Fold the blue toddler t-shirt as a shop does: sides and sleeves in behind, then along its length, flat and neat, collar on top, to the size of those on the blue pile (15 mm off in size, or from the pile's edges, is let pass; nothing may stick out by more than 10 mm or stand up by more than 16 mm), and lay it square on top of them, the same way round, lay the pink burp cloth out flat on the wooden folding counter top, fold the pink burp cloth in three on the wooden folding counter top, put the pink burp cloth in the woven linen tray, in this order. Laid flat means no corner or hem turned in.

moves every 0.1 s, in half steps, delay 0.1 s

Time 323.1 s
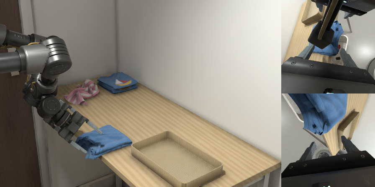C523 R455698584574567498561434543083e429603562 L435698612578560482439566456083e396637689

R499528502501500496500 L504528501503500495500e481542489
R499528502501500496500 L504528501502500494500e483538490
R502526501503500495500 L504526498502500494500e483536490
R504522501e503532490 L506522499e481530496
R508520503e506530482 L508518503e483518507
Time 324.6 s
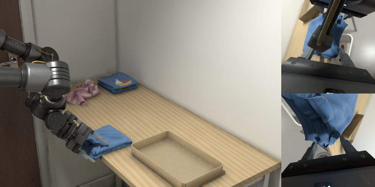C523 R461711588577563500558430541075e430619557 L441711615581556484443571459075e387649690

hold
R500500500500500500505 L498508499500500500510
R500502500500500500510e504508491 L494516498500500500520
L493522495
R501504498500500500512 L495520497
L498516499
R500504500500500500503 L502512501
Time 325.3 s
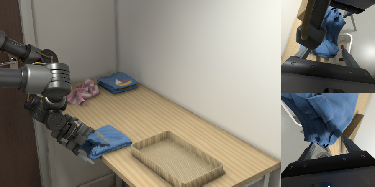C523 R461711588577563500558430542090e430620556 L440714614581556484443571459095e387652688

R500504500 L503512502
R500506500e501512491 L503512502
Re504512488 L503510502
R502504501500500500503 L504508501
L503506502
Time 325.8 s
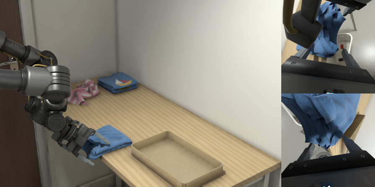C523 R461712588577563500558430542093e430622554 L441718615581556484443571459095e386653688

R502504501 L505502503
R503504502 L505500506
R505504503e501510491 L508500506
R505504503e502514487 L508502506
R505504503e502514487 L508502506
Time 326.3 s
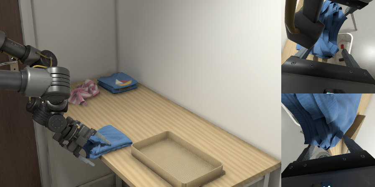C523 R462713589577563499558430542096e430623554 L442718616581556484443571459095e386653689

R507504505e503510490 L507500505
R507502505501500498503e503510490 L505498503
R507502505501500498503 L505494503
R505504503500500500503 L505488503499500502503
R503504502 L505482503
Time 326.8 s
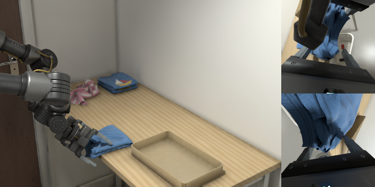C523 R463714590578563500557429541099e431626551 L444718617581556484443571459095e386652690

R503502502 L503482502500500500500
L502488501
hold
hold
hold
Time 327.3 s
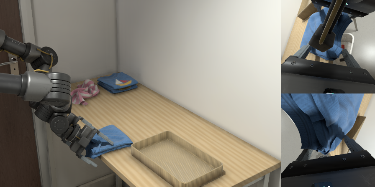C523 R464714590578563500558430541099e431626551 L445715617581556484443571459098e386650691

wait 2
R499498502500500500491 L499496502500500500491
R497496505500500500481 L498494503500500500482
R494492505 L498492503
R495492504500500500471 L496492502500500500480
R496490499 L496490499
R495490497500500500490 L494490498500500500490e506492499
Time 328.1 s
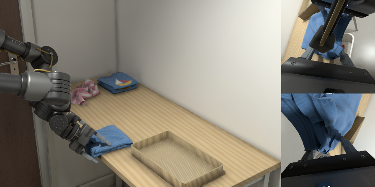C523 R463713591578563500558430541069e430626552 L444713618581556484443571459068e386649692

R493490495500500500490 L493488495500500500490
R493490495500500500490 L495490494500500500490
R493492495500500500490 L492492494500500500490
R493492495500500500490 L492494494500500500490
R493494495500500500490 L493496495500500500474
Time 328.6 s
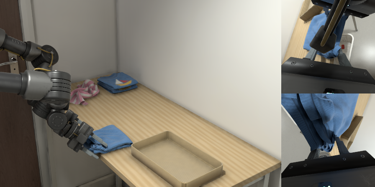C523 R462711590577563500558430542049e431625552 L443710617581556484443571459056e387648692

R493496495500500500490 L495496497500500500490
R496498495500500500490 L495498497500500500490
R497500498500500500490 L495500497500500500490
R498502499500500500490 L497502498500500500490
R498504499500500500490 L497502498500500500490
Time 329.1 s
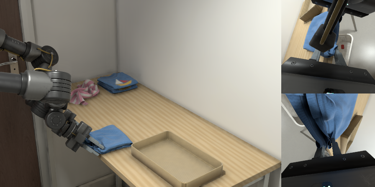C523 R461710589577563500558430542019e431625551 L441710616581557484442570459035e387649691

R498502499500500500490 L497502498500500500490
R498502499500500500495 L498502499500500500490
R498502499500500500495 L498500499500500500491
L500500500500500500492
L500500497500500500495
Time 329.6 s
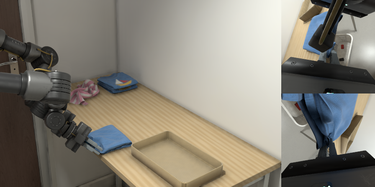C523 R460710589578563500557429541007e431625551 L441710616581557484442570459011e387649691

L500502500
hold
hold
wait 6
R500492500498500503500 L503494500499500504500
R502482501495500507500 L506484502497500508500
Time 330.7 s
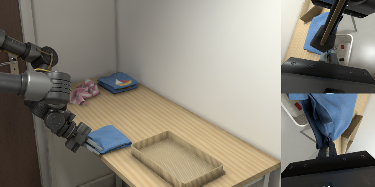C523 R460710589578563500557429541007e431626551 L441710616581556484443571458008e387649691

R508472503494500508500e507462507 L507472505494500508500
R509466504493500510500e507446515 L507466505493500510500
R508460506493500510500e505432521 L509460504492500511500
R508458506492500511500e504432515 L508458506492500511500e501458530
R510456507491500513500e504440508 L508454506492500511500e507454525
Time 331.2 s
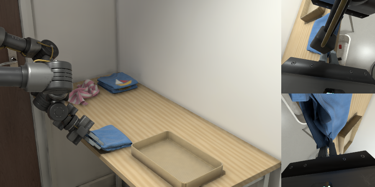C523 R462703590573568497562435545007e433615553 L443703616577561481438564455007e386642697

R511456505491500513500e506448499 L508454506491502513500e513452516
R509456504492500511500e505444503 L510454507491500513500
R508456503492500511500e500442507 L508458506492500514500
R508454503492500511500e499446504 L508456503494500513500
R510454500492500511500e501454496 L507456500494500513500
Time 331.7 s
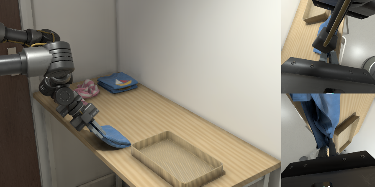C523 R464692591566575492568446550007e433600555 L445691618570567476432554450007e389630702

R511454498492498511500e500450493 L508454496494498513500
R514452498491496513500e496438495 L510450493492494511500
R515448496491494513500e497438490 L510446490492494511500
R513448495492492511500e500448483 L507448490491492513500
R517450493492492511500e501456481 L508448489492492511500
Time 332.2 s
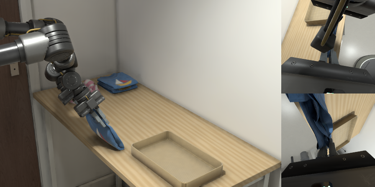C523 R467680591558580487572457555007e433586554 L447679617564572473429544445007e397616699

R520452492492492511500 L510450485492490511500
R521456491491492509500 L512454484493490510500
R520458492493490507500 L514456483493490510500
R520464492493490507500 L513462482494490508500
R521468491494490508500 L513468482495490507500
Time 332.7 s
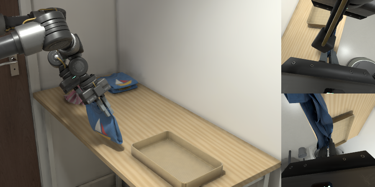C523 R472668589552584486570467563007e433576549 L450667614560575473430533437007e402603694

R524474487495488507500 L514474480497490505500
R528478485495488504500 L518476478497488505500
R531482480495486504500 L521480471495486504500
R535480481496484502500 L524480466495484504500
R541480477498482503500 L525482461496482502500
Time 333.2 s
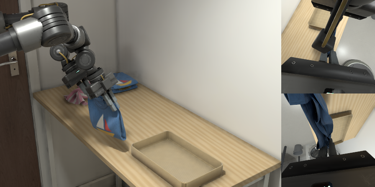C523 R479661586549586487564474572007e434572544 L454660608559577476436527428007e408596685

R543482474498482503500 L528482456496480502500
R545484471496480502500 L532484454498480503500
R545484471496480502500 L534484453498480503500e523466423
R547486472496478502500 L532484452496480502500e519454418
R545486471496478502500 L534484453497478500500
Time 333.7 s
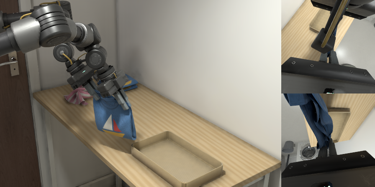C523 R490657580549587493552478582007e436569534 L462656597560578483448522418007e414590668

R544486472497480500500 L533486450497478500500
R544486472497480500500e511510461 L533488450496480502500
R543488474497480500500e512518459 L534488453496482502500
R540490475497482500500 L530488458497482500500
R535492478497484500500 L528490461498482499500
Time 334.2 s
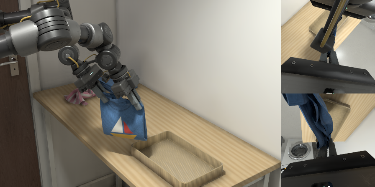C523 R501654573549587499537481591007e438570525 L471652585561579492463519409007e417585649

R529490479497484500500 L525490464498484499500
R524490483500486500500 L521492471497488500500
R521492488500490500500 L516492477497490500500
R512496494 L509496487
R504500498498498499500 L503498495
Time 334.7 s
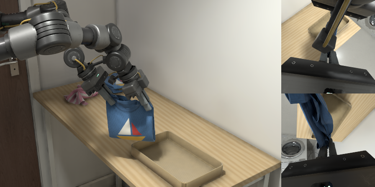C523 R509652568548588504525482595007e439571520 L477650576561579498475517405007e417584634

hold
hold
hold
hold
hold
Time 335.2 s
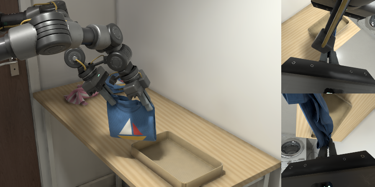C523 R509652567548588504524483595007e439571520 L477650576561579498475517405007e417584633

hold
R499498502
B502500505
B507500514
B513500526
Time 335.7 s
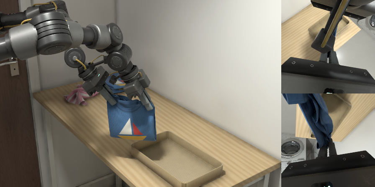C523 R510651569548587504524482596007e439571521 L478650577561579499476517404007e417584634

R504504505 L503502507 B519501538
R504504508499498502500 B524501549
R503502510 L503502510 B528501556
B532502564
B535502571
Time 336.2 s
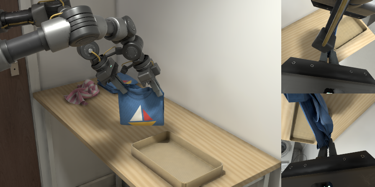C523 R520652603546588512507483598007e456571541 L487650606561579509492517402007e418584650

R498500503 L499498502500498500500 B538503576
B539503579
L499500504 B541503582
R498498503 B541503581
B540503579
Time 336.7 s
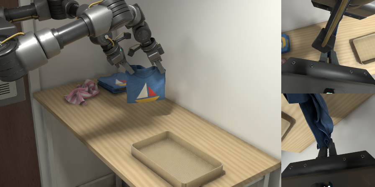C523 R523652666541588525479483596007e478571587 L490650659555579526521517404007e412584681

B539503578
B536503571
B534503566
R498498496 B531502558
L500498497 B526502548
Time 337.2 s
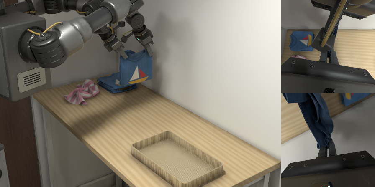C523 R508652723533588535454483587007e487571637 L479650708546579540546517413007e398584709

R502498494 B520501540
B515501529
L500496493 B509501518
R502496494 B504501508
L502498494
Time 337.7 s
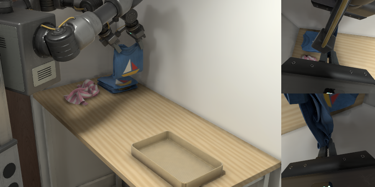C523 R498652746529588538445483581007e487571661 L471650728542579545555517418007e389584720

hold
hold
hold
R499500502
hold
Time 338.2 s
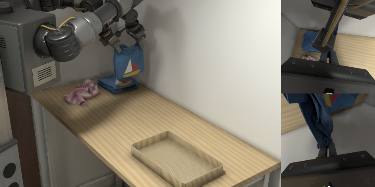C523 R499652745529588538445483581007e487571661 L471650727542579545555517418007e389584720

hold
hold
B500500500
hold
hold
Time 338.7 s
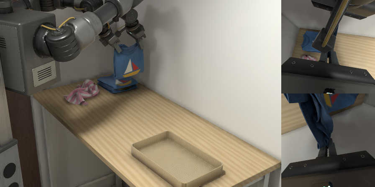C523 R499652745529588538445483581007e487571661 L471650727542579545555517419007e389584720

hold
hold
hold
hold
hold
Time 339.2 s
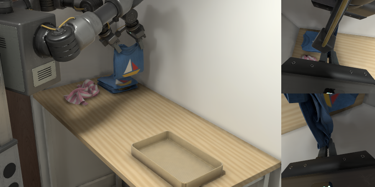C523 R499652745529588538445483581007e487571661 L471650727542579545555517419007e389584720

hold
R500506500e500506500 L500506500e500506500
R500522500e500522500 L500520500e500522500
R500538500e500538500 L500538500e500538500
R500548500e500546500 L500548500e500546500
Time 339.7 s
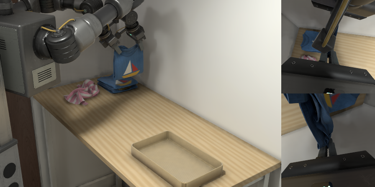C523 R499655745529588538445483581007e487573661 L471653727542579545555517418007e389586720

R500546500e500546500 L500548500e500546500
R500536500e500540500 L500538500e500540500
R498520499e500524500 L498520499
hold
hold
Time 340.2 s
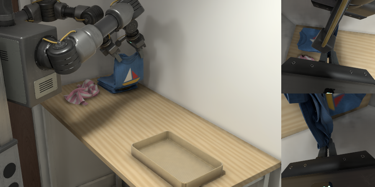C523 R499664745529588538445483581007e487583661 L471662727542579545555517418007e389597720

hold
hold
hold
R497500508 L498500506
R492500514500498500500 L494500513500498500500
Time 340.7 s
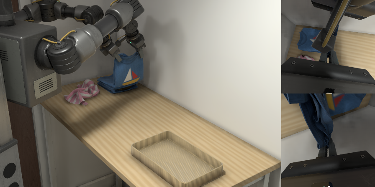C523 R499664745529588538445483581007e487583661 L471662727542579545555517418007e389596720

R488504521 L489500519
R484508526500498500500 L485504524500498500500
R486510527500498500500 L486506527500498500500
R486510527501496498500 L487508525501496498500
R488512524 L491508520
